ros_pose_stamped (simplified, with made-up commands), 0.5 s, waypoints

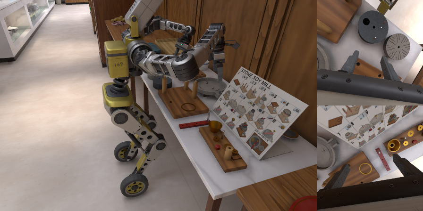R 382 -341 281, 17 -6 -98, -34 -94 0, 110. L 374 151 181, -38 -3 -93, -34 93 11, 56. Base. Camera -180 -1158 697, 25 80 -54, 95 -30 1
right_pose: {position: {x: 0.3824, y: -0.3411, z: 0.2815}, orientation: {x: 0.981, y: -0.173, z: 0.087, w: 0.014}}
right_gripper: {position: 0.1100}
left_pose: {position: {x: 0.3738, y: 0.1512, z: 0.1807}, orientation: {x: 0.181, y: -0.964, z: -0.023, w: 0.192}}
left_gripper: {position: 0.0560}
base: {forward: 0.0000, left: 0.0000, turn_left: 0.000}

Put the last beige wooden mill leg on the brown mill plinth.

right_pose: {position: {x: 0.3825, y: -0.3411, z: 0.2814}, orientation: {x: 0.981, y: -0.173, z: 0.087, w: 0.014}}
left_pose: {position: {x: 0.4448, y: 0.2216, z: 0.1785}, orientation: {x: 0.472, y: -0.852, z: 0.059, w: 0.217}}
base: {forward: -0.0003, left: 0.0000, turn_left: 0.000}
